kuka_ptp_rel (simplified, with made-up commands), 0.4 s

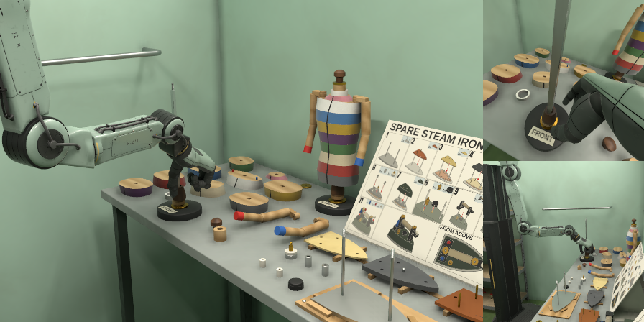R joints -25 2 88 14 -51 16, 529 300 78, -11 39 -92, 98 21 -3, 36, tips 19 18 149, 19 94 150, 8 52 89, -13 49 79. Torso joints 760. Base. Camera -5 -1203 598, 41 87 -27, 90 -43 -2

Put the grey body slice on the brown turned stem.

PTP_REL {A1 5.04, A2 8.51, A3 -9.91, A4 0.31, A5 2.09, A6 -0.61}
GRIP(60.3)
SET_thumb({thumb_x 0.5, thumb_y -13.9, thumb_z 0.1})
SET_index({index_x 0.5, index_y 14.3, index_z 0.1})
